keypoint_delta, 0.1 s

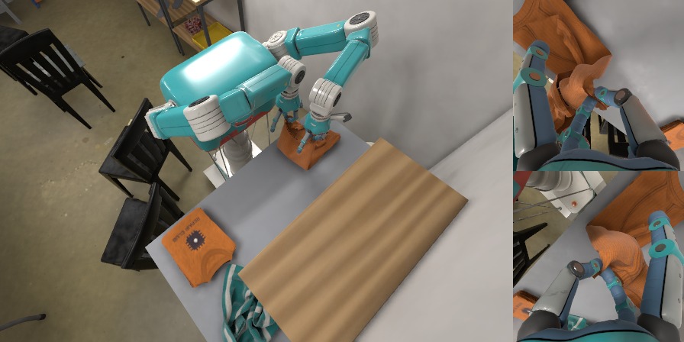R 64 743 562, 0 100 -1, 69 -1 -72, 0, tips 0 -1 122, 76 0 122, 0 12 121, -76 0 122. L 153 742 472, 0 100 0, 70 0 -72, 1, tips 0 3 123, 75 0 122, 0 -11 122, -76 0 122. Base. Camera 949, -6 90 42, 100 7 0

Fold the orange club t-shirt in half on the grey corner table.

R495500493498501504503501496t500527476i500500500m500465469r500500500 L492499491497501501504501495t500473475i500500500m500536467r500500500 B500498520
